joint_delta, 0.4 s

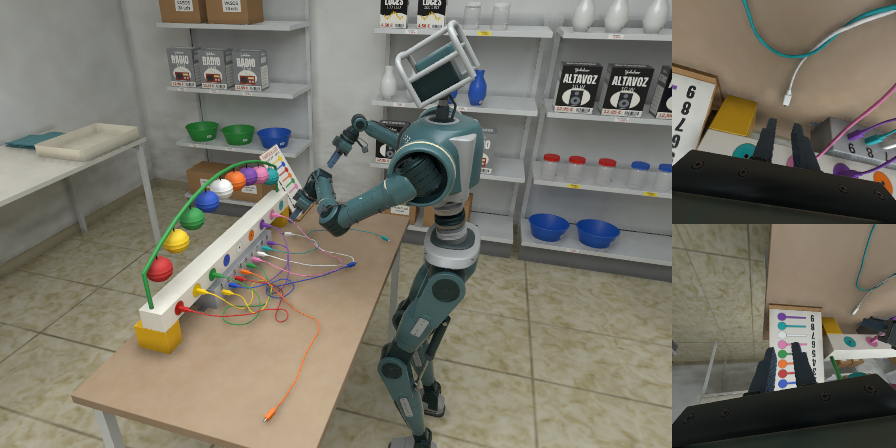R joints 20 51 -4 111 60 -84 0, 500 -343 203, 52 21 -83, -38 93 0, 22. L joints 53 -2 -70 73 15 -83 70, 558 -55 80, 57 5 -82, -9 100 0, 22. Torso joints 462. Base. Camera -105 1431 890, 28 -84 -46, -95 -31 -1

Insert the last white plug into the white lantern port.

R499500500499500501499500 L500500492494502510505500 T501
